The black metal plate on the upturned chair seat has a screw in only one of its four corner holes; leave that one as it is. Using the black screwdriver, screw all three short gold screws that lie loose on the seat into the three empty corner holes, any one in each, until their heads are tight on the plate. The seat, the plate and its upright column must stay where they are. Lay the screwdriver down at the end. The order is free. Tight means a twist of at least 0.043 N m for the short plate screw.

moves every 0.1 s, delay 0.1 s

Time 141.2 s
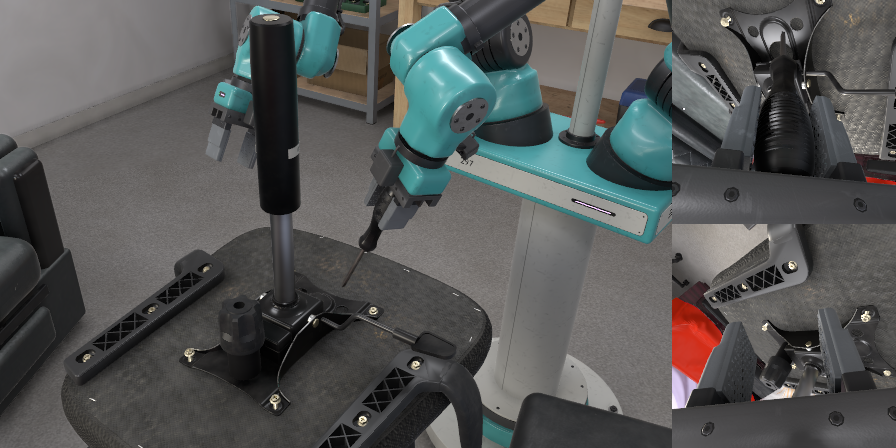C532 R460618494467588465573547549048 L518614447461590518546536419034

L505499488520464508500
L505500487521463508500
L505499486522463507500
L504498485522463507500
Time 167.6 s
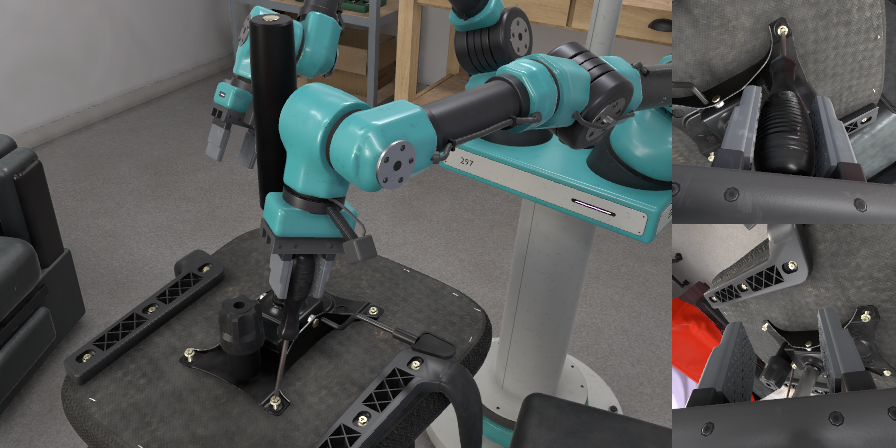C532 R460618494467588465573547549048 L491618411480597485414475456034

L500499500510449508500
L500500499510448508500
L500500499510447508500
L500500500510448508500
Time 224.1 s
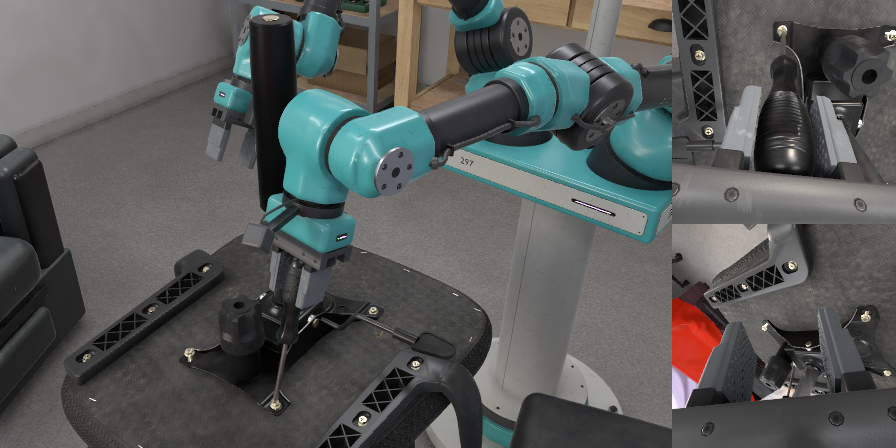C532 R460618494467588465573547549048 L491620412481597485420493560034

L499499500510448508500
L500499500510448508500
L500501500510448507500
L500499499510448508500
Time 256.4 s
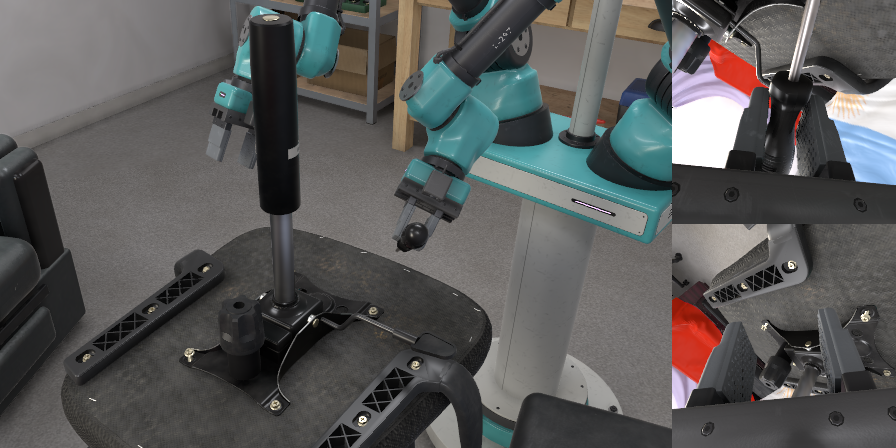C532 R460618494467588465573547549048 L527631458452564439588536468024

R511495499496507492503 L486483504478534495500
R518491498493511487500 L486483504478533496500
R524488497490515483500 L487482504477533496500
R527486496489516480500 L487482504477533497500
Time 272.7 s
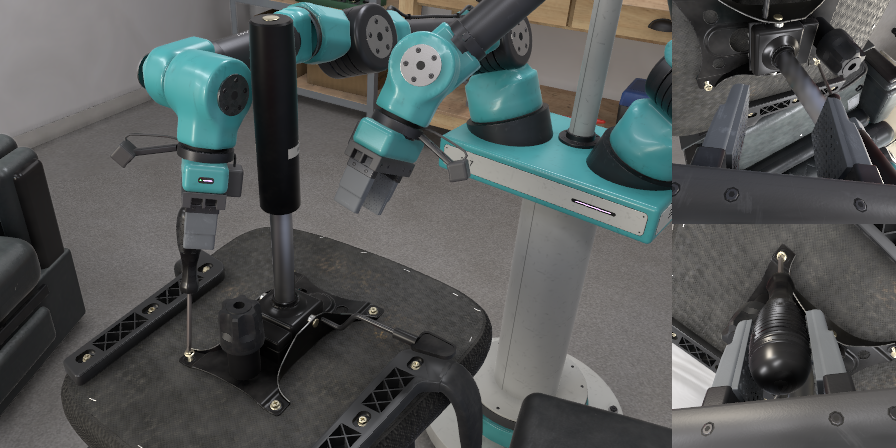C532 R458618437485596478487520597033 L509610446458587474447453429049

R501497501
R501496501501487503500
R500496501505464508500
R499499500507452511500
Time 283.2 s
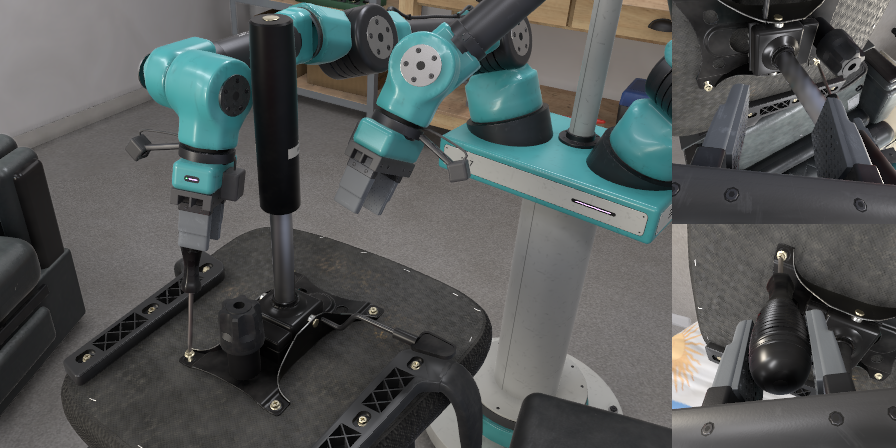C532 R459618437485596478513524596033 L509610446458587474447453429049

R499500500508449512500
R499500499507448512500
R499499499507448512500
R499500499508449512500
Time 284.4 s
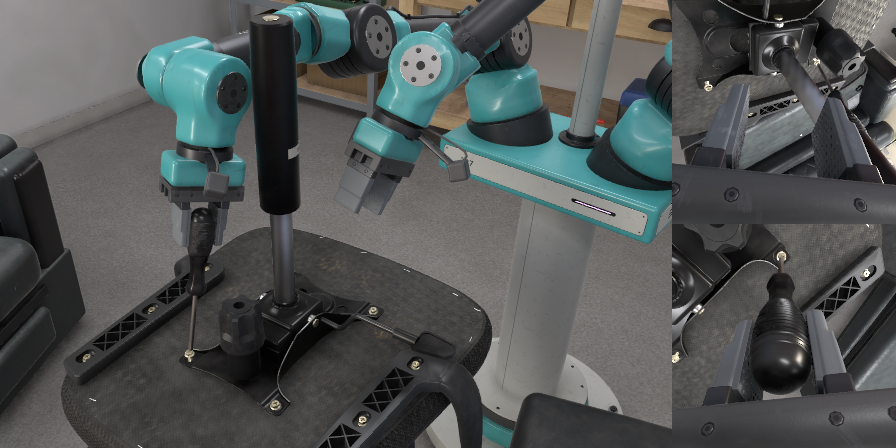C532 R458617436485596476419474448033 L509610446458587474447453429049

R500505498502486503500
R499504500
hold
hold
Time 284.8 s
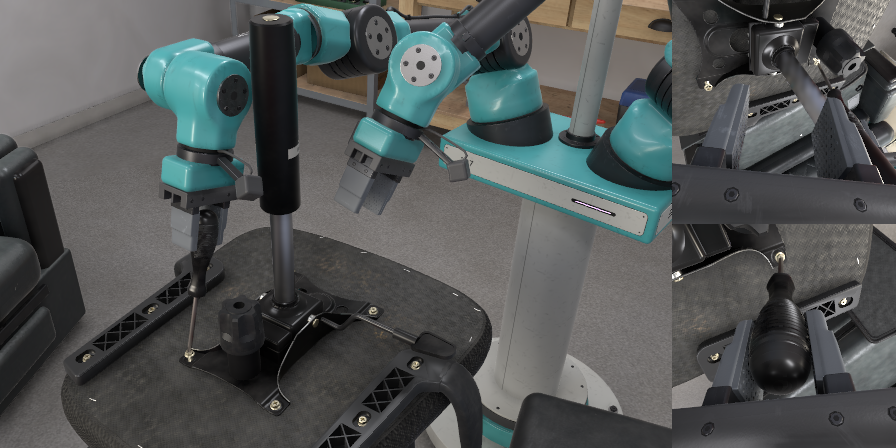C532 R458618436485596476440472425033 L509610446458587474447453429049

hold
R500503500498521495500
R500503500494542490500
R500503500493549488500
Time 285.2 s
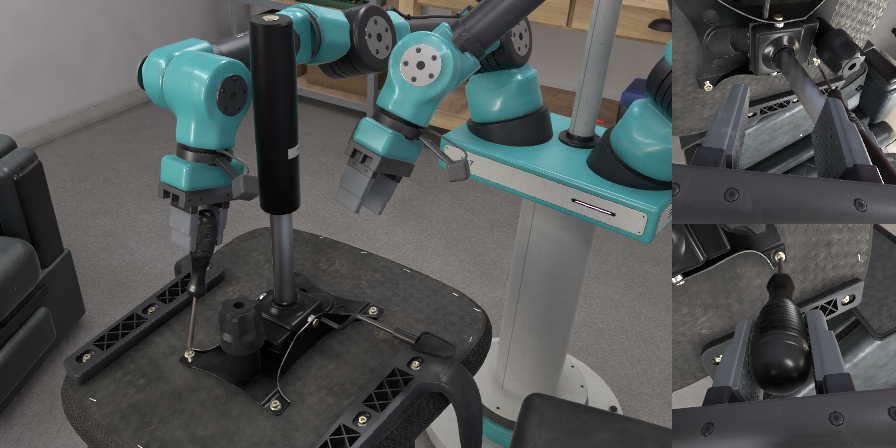C532 R458618436485596476430473434033 L509610446458587474447453429049

R499503501493550488500
R500503501493550488500
R500503501493551488500
R501503501493551487500
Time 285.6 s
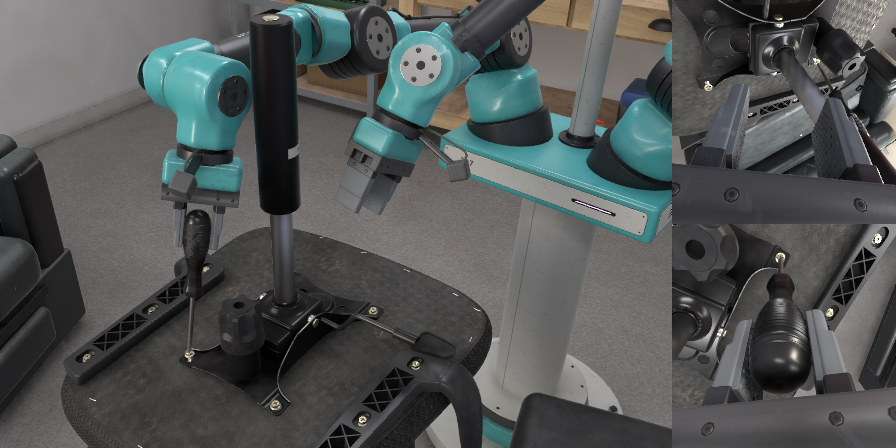C532 R458618436484596476401484500033 L509610446458587474447453429049

R501503501492550488500
R501503501492550488500
R501503500492551487500
R501503500492552487500
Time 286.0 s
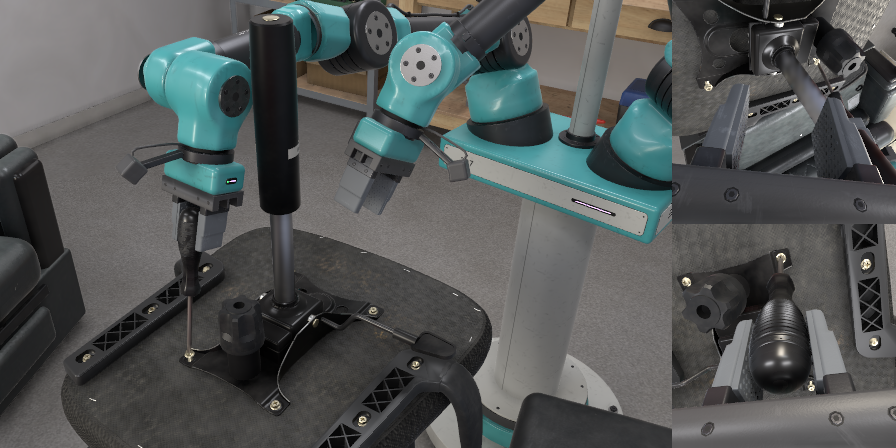C532 R458618437484596477427504568033 L509610446458587474447453429049

R501503499492552487500
R502502499492552487500
R502501499493541489500
R501498500496522494500
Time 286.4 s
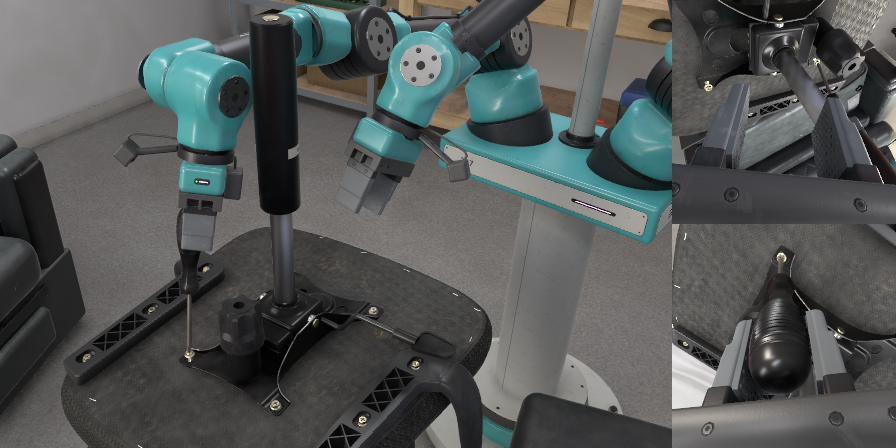C532 R458618437485596478498521598033 L509610446458587474447453429049

R501496500500497500500
R500496500504470507500
R499498501507454511500
R499499500508449512500
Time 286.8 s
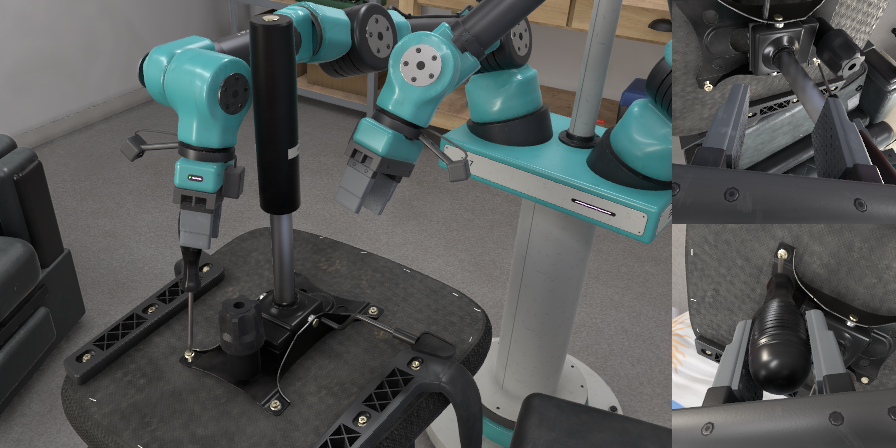C532 R458617437485596478497522598033 L509610446458587474447453429049

R499499500507448512500
R500500499507449512500
R499499500507450512500
R499500499507450512500
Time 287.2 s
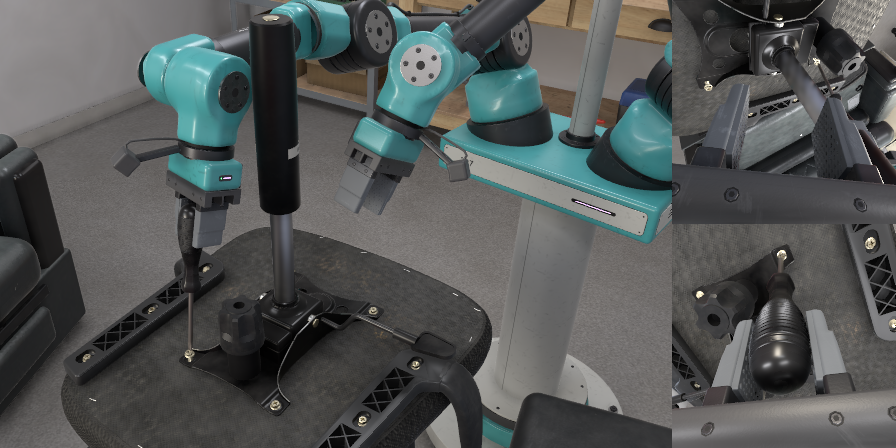C532 R458617437485596477428505569033 L509610446458587474447453429049

R499499499507451511500
R500500499508451511500
R500500499507450512500
R501499499507451512500
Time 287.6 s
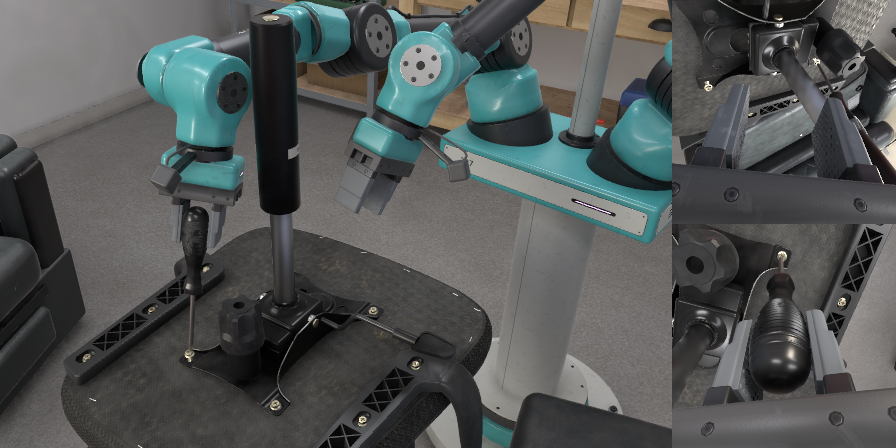C532 R458617437485596477401485501033 L509610446458587474447453429049

R501499500507451512500
R501501499507453511500
R499501499505467508500
R499505498502488503500
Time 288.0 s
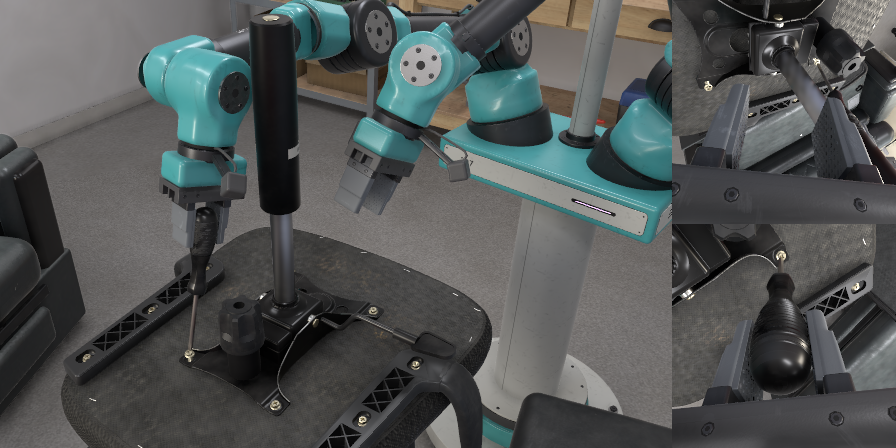C532 R458617436485596476430473434033 L509610446458587474447453429049

R499504499498514496500
R499503500495536491500
R500503501493547489500
R500503501493550488500
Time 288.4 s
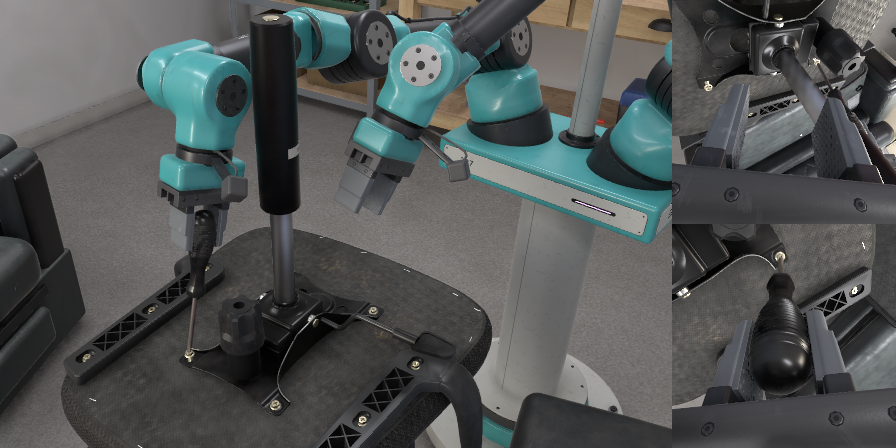C532 R458618436485596476421474445033 L509610446458587474447453429049

R500503501492551488500
R500503501493551488500
R500503501493550487500
R501503501493550488500
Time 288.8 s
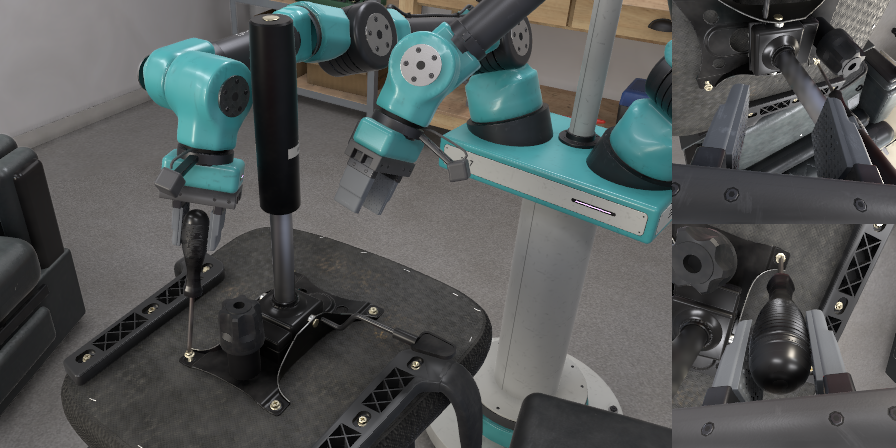C532 R458618436484596476402488516033 L509610446458587474447453429049

R501503501493550488500
R501503500492551487500
R501503500492551487500
R502503500492552487500
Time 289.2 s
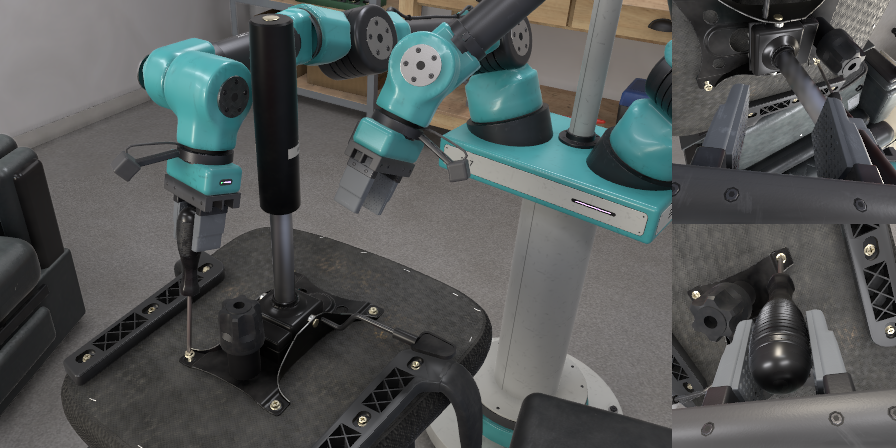C532 R458618437484596478439508579033 L509610446458587474447453429049

R502503499492552487500
R502501499493546488500
R502498500496525493500
R501496501499502499500
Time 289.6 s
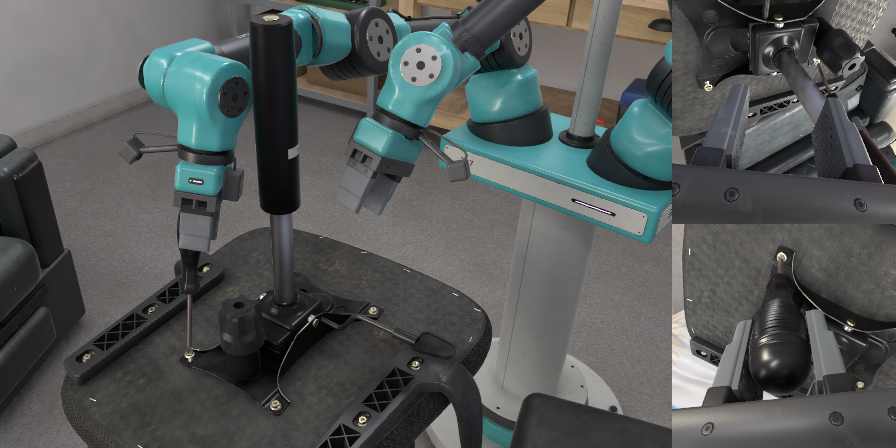C532 R458618437485597479510523597033 L509610446458587474447453429049

R500496501503475505500
R499498500506456510500
R499500499507450512500
R499499500507448513500
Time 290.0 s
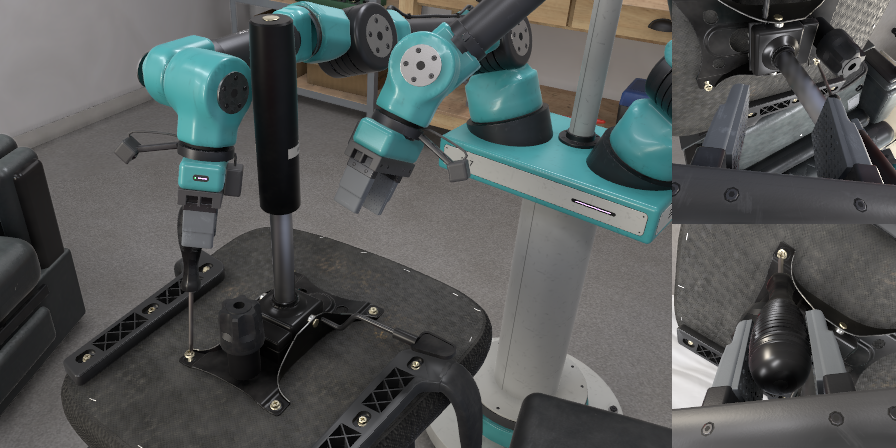C532 R458617437486596478482519596033 L509610446458587474447453429049

R500499500507450512500
R499499499507451512500
R499500499508450512500
R500499499508450512500
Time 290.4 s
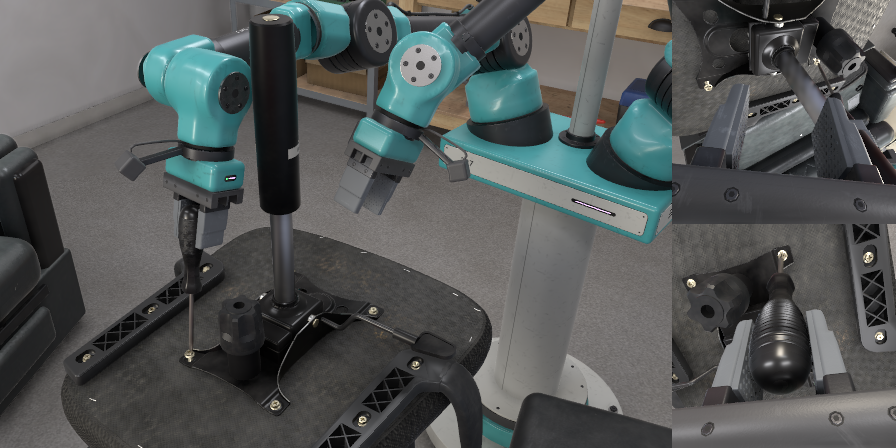C532 R458617437485596477418501557033 L509610446458587474447453429049

R500499499507450512500
R500500499507450511500
R500500499507451511500
R500500499507451512500
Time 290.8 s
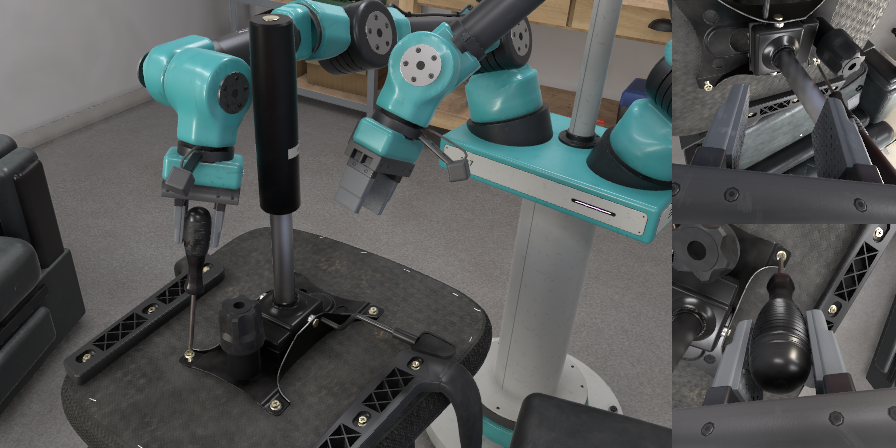C532 R458617437485596476403481486033 L509610446458587474447453429049

R501499500507451512500
R500502499506463509500
R499504499503483504500
R499505499
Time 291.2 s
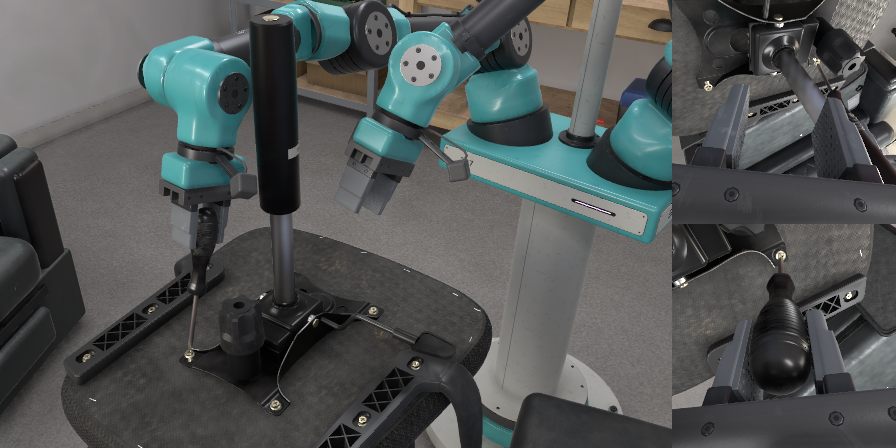C532 R458617436485596476437472428033 L509610446458587474447453429049

hold
R500503500
hold
hold
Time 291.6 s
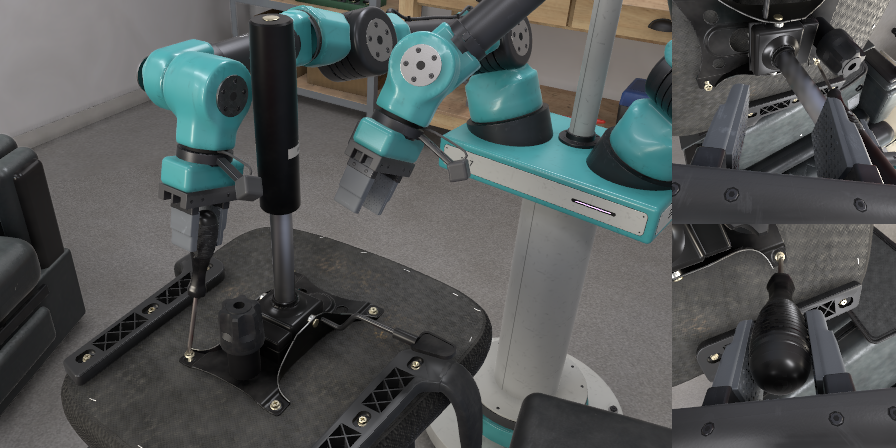C532 R458618436485596476440472425033 L509610446458587474447453429049

R500503500498513497500
R499503500495533492500
R499503500493546489500
R500503501493551488500
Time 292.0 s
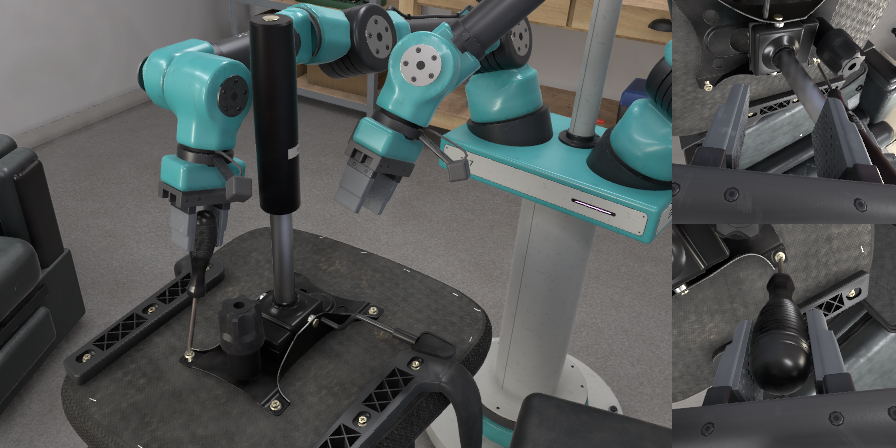C532 R458618436485596476424473441033 L509610446458587474447453429049

R500503501493551488500
R500503501493551487500
R500503501492550487500
R501503501492550488500
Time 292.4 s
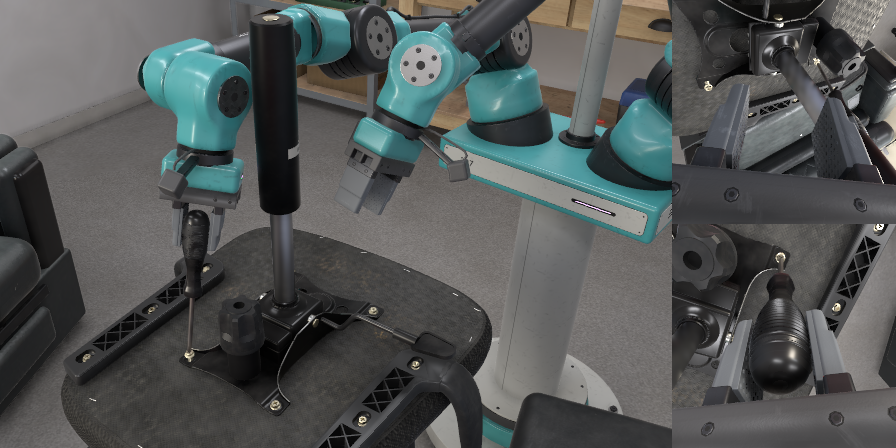C532 R458618436484596477402487512033 L509610446458587474447453429049

R501503500493550488500
R501503500493551487500
R501503500492552487500
R502503500492552487500
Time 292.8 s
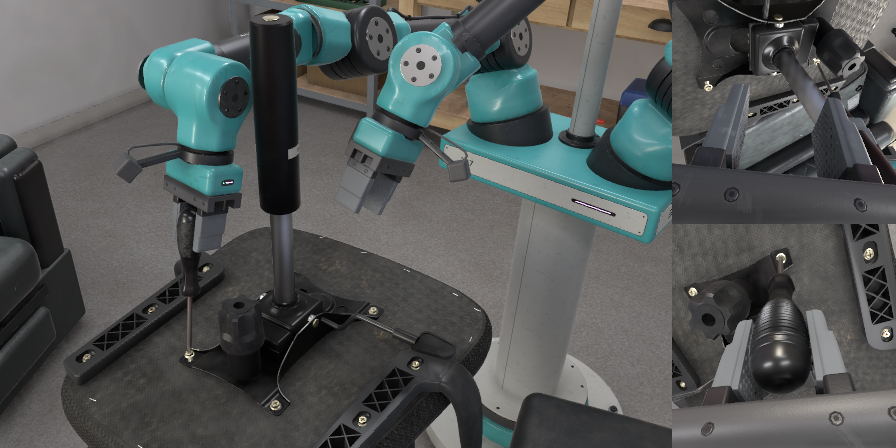C532 R458618437484596478436507576033 L509610446458587474447453429049

R502503499492553487500
R501502499492548488500
R501499500495530492500
R501496500498508497500
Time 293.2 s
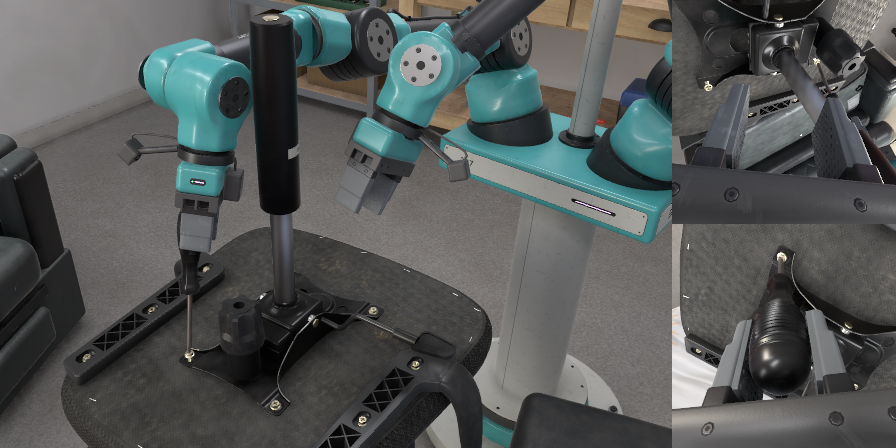C532 R458618437485596479507523597033 L509610446458587474447453429049

R501496500502481504500
R500498501506460509500
R499499500507450512500
R499500499507448512500
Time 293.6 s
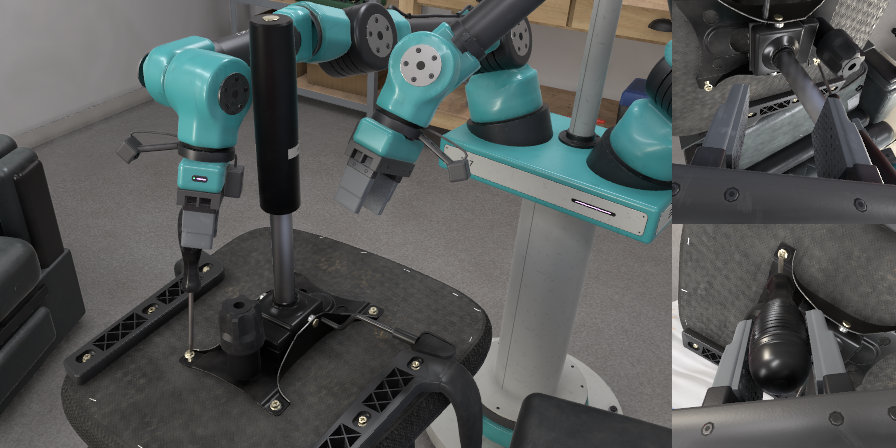C532 R458617437486596478486520597033 L509610446458587474447453429049

R499499500507449512500
R499500500508450512500
R499499500508450512500
R500500499507450512500
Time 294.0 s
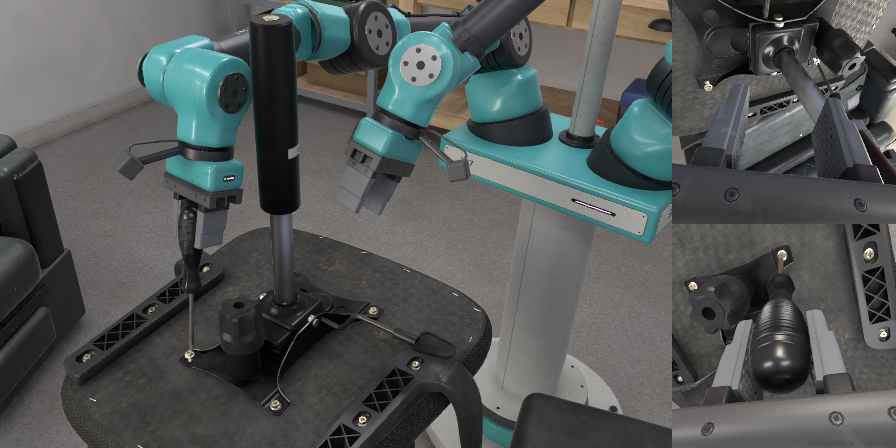C532 R458617437485596477420502560033 L509610446458587474447453429049

R500500499507450512500
R500500499507450512500
R500500498507450512500
R500499499507451511500
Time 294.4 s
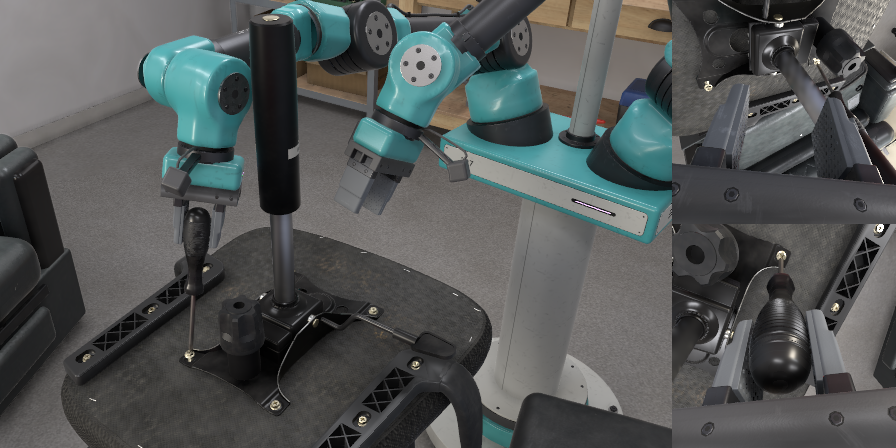C532 R458618436485596476402482489033 L509610446458587474447453429049

R501500499507451511500
R500501499506460509500
R500503499503480505500
R500505499500504499500
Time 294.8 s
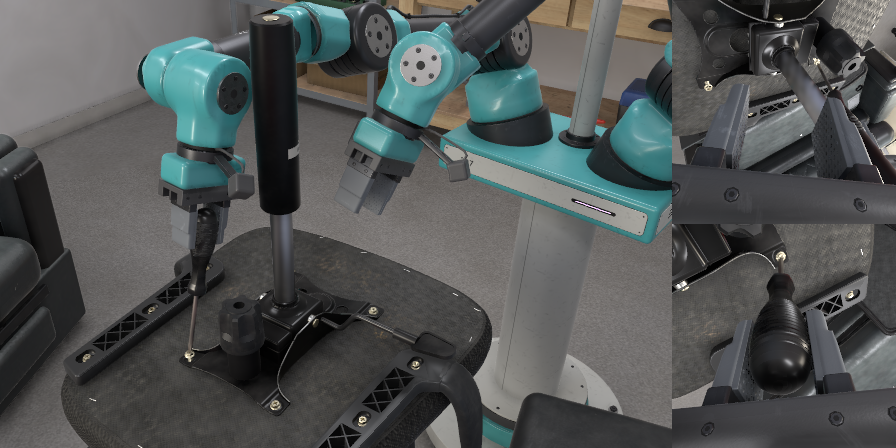C532 R458617436486596476436472429033 L509610446458587474447453429049

R499503501496528493500
R499503501494544490500
R500503501493549488500
R500503501493550488500
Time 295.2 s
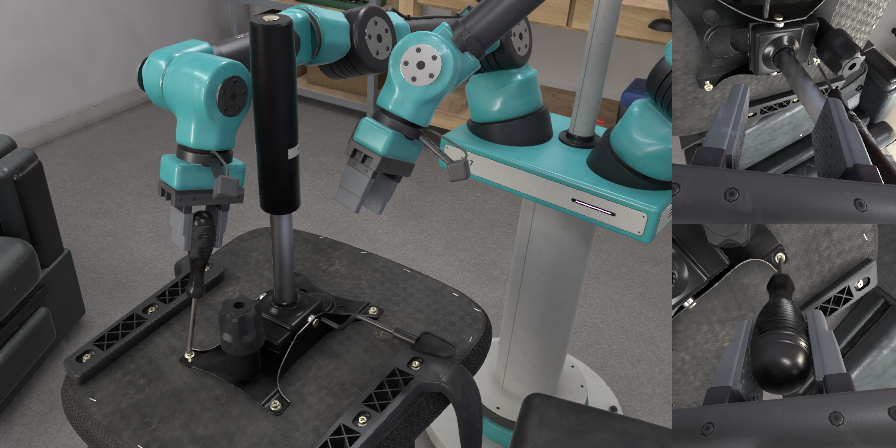C532 R458618436485596476415475454033 L509610446458587474447453429049

R500503501493550488500
R500503501493550488500
R501503501493550488500
R501503501493550487500
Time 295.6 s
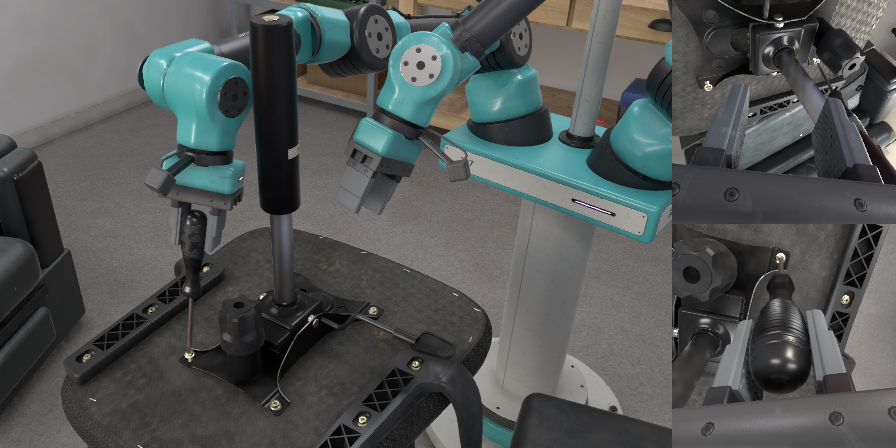C532 R458618436484596477404491527033 L509610446458587474447453429049

R501503500492551487500
R501503500492551487500
R502503500492553487500
R502503499492553487500
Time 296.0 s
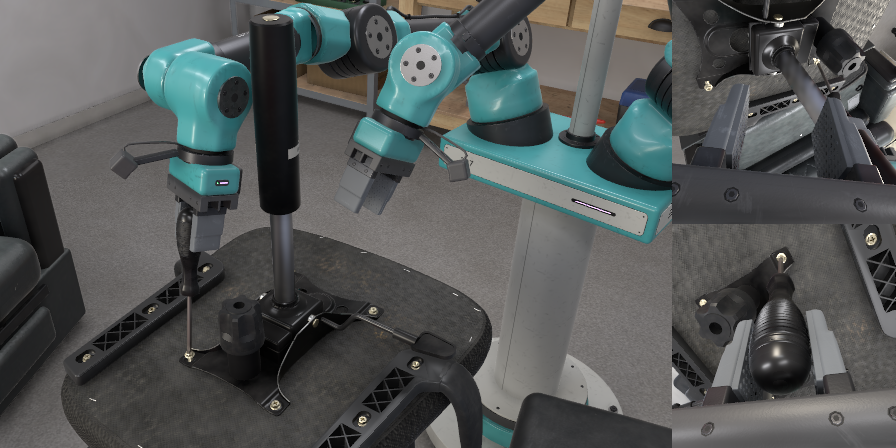C532 R458618437484596478448511585033 L509610446458587474447453429049

R502502499492550487500
R502500500494534491500
R501497500
R500496500502486503500
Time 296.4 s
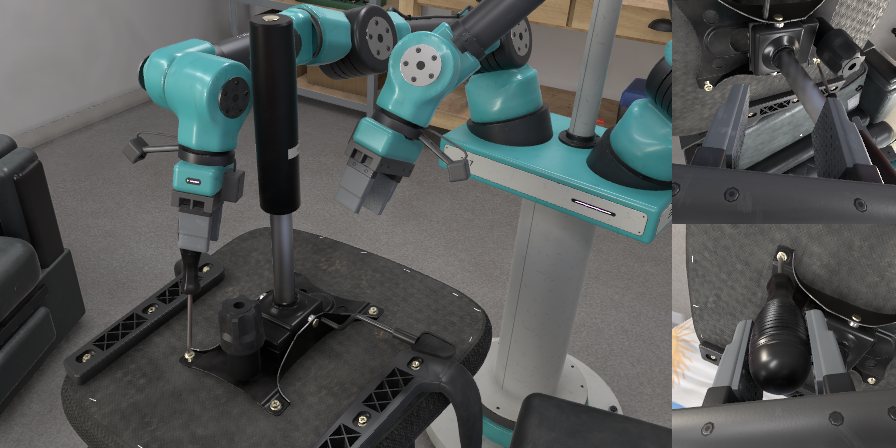C532 R458619437485596478515524596033 L509610446458587474447453429049

R500498501506462509500
R499499500507451512500
R499498500507449512500
R499499499508449512500
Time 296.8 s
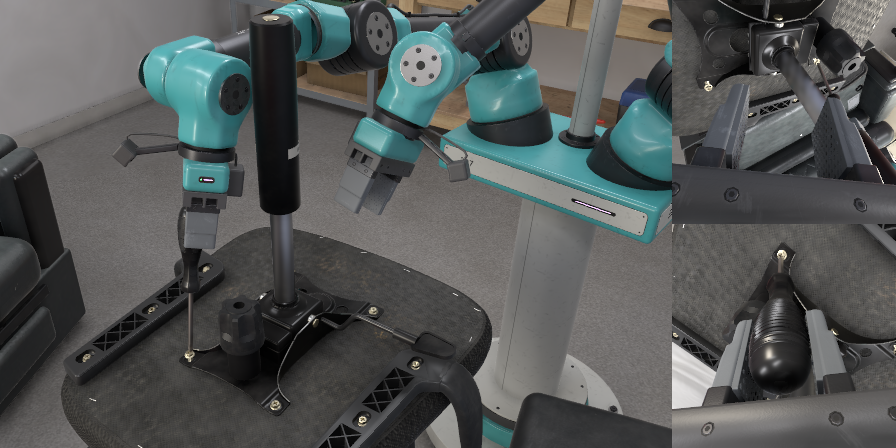C532 R458618437485596478470517594033 L509610446458587474447453429049

R499499499507450512500
R500501499507450512500
R500499500507450512500
R500499499508450512500
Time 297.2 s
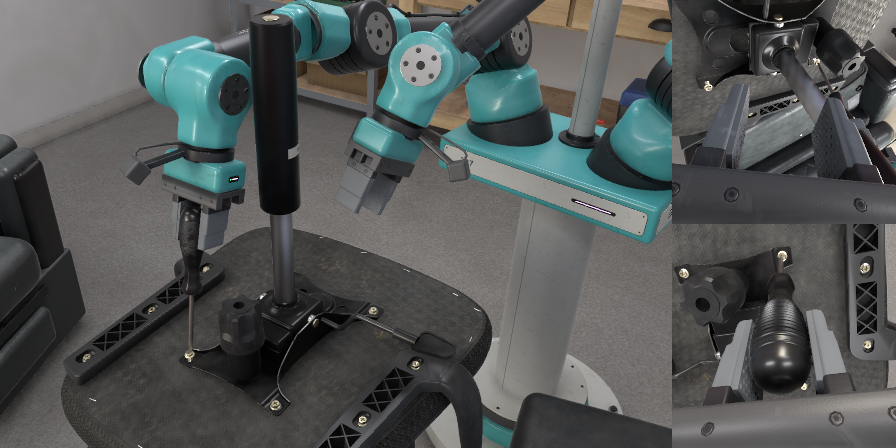C532 R458618437485596477412497548033 L509610446458587474447453429049

R500499499508450512500
R500500499507451511500
R500499499507451511500
R500500499507451511500
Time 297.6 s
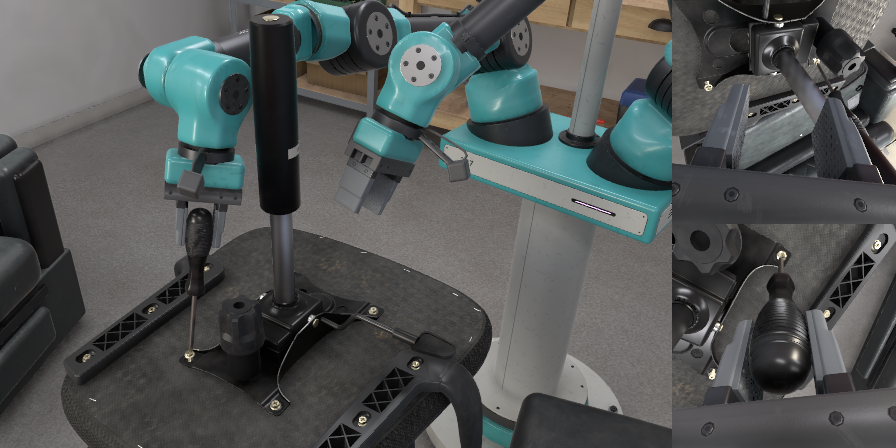C532 R458617436485596476406479475033 L509610446458587474447453429049

R500501499506457510500
R500504499504475506500
R500504499501492502500
R500503499
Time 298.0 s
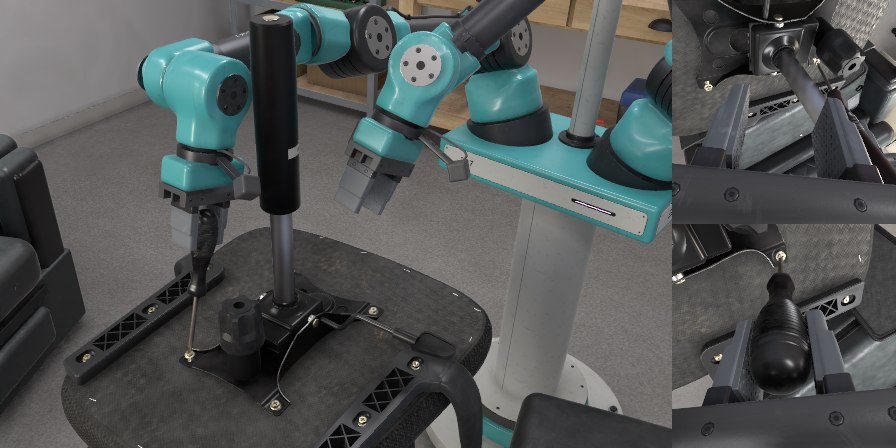C532 R458618436485596476439472426033 L509610446458587474447453429049

hold
hold
R499503500497521495500
R499503501494542490500
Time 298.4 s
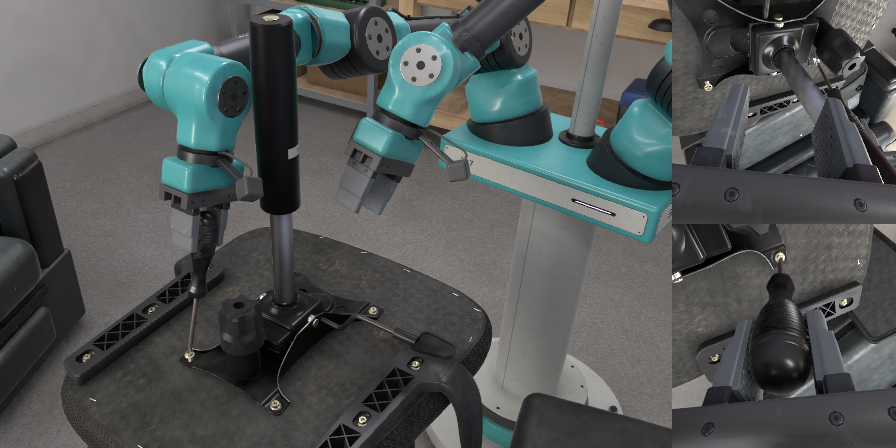C532 R458618436485596476440472425033 L509610446458587474447453429049

R499503501493549488500
R500503501493550488500
R500503501493550488500
R500503501493550488500
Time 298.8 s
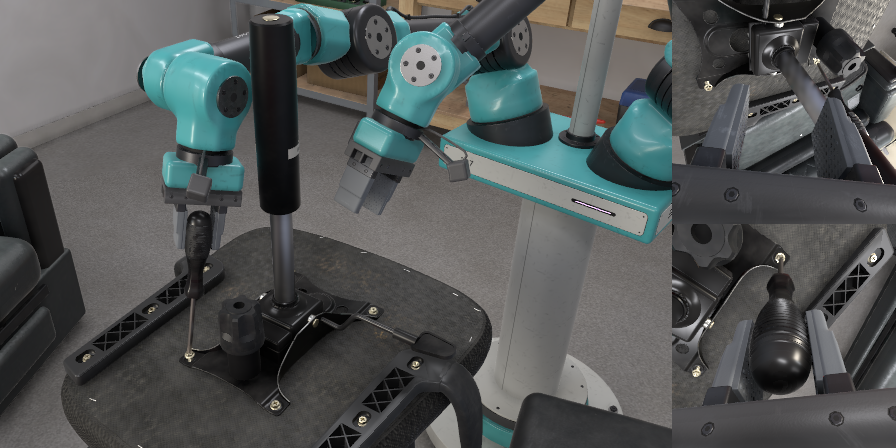C532 R458618436485596476404480482033 L509610446458587474447453429049

R500503501493550487500
R501503500493550487500
R501503500493550488500
R502503500492551488500
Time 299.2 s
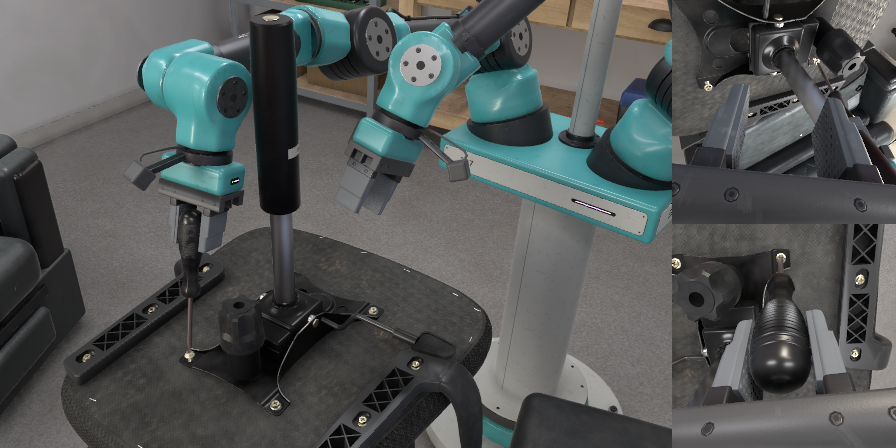C532 R457618436485596477416499554033 L509610446458587474447453429049

R502503500492552487500
R501503500492553487500
R501503499492552487500
R501501500493542489500
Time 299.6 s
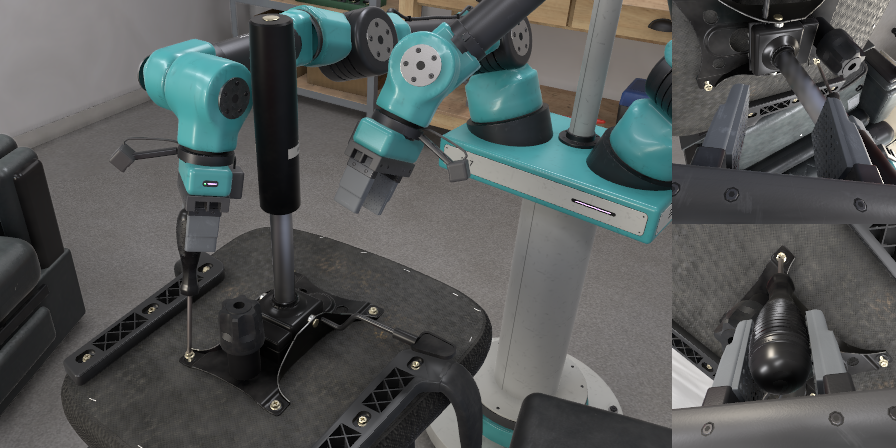C532 R458619437484596479478518596033 L509610446458587474447453429049

R502498500496523494500
R501496501500498500500
R500496500504471507500
R499498500506454511500
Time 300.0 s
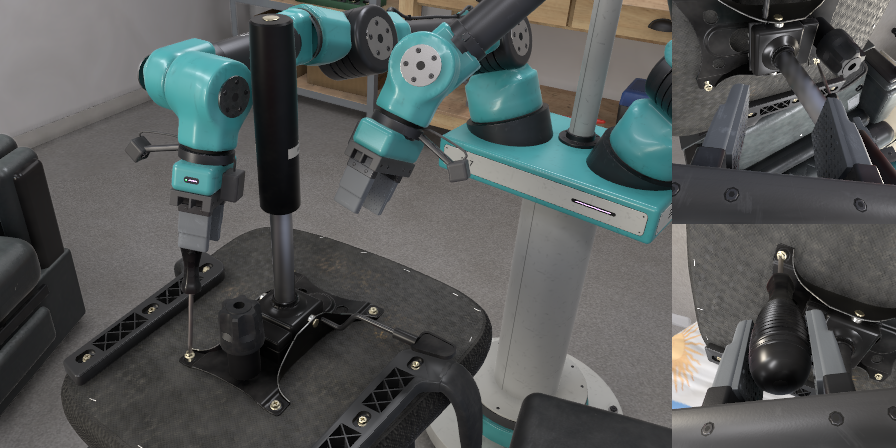C532 R459618437486597478513523596033 L509610446458587474447453429049

R500499500507449512500
R499499500508448512500
R499500499508449512500
R499500499507450512500
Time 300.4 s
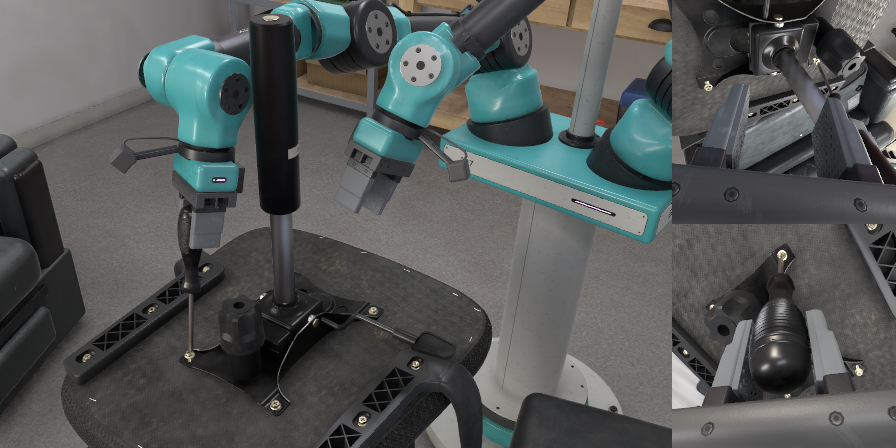C532 R458617437485596478442510581033 L509610446458587474447453429049

R500499500507450512500
R500499499507451511500
R500500499507451511500
R500500499507451512500
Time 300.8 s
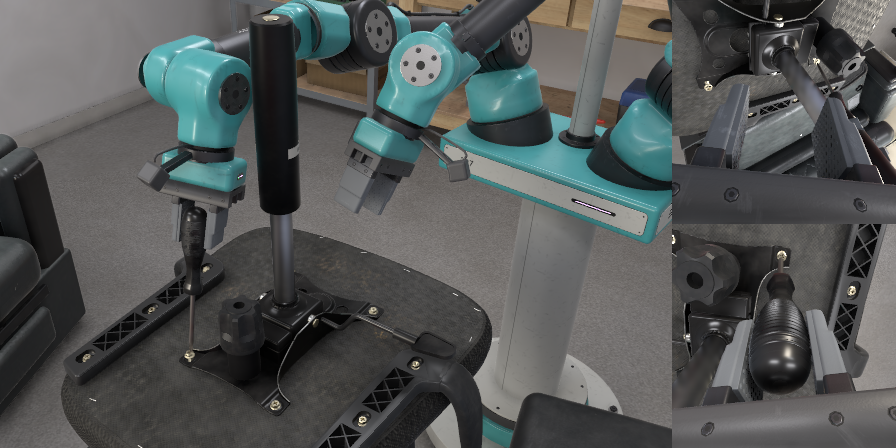C532 R458617437485596477402489519033 L509610446458587474447453429049

R500500499507451512500
R500500499507451511500
R500500500507452511500
R500502499505467508500
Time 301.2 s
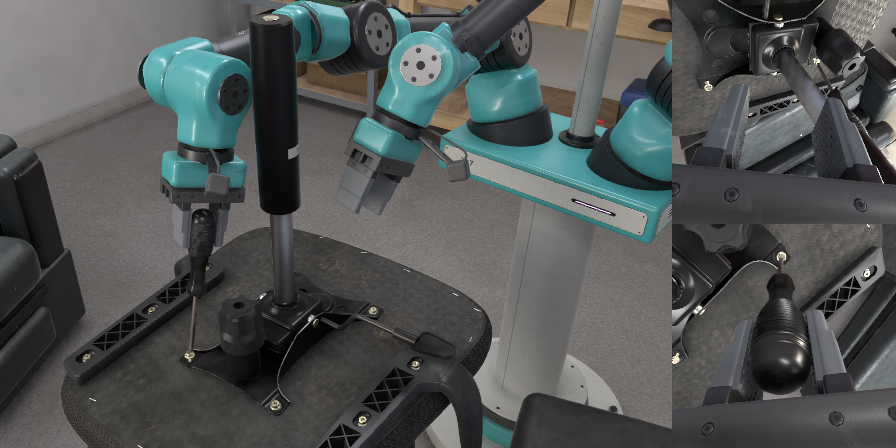C532 R458618436486596476418475448033 L509610446458587474447453429049

R500504498
R499505499498514497500
R499503501495536491500
R499503501493547489500
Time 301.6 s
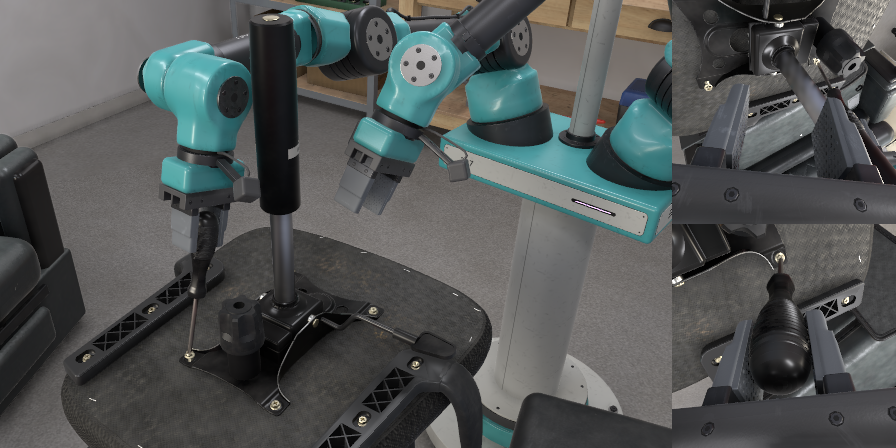C532 R458618436485596476432472432033 L509610446458587474447453429049

R500503501493551488500
R500503501493551488500
R500503501493550488500
R500503501493550487500
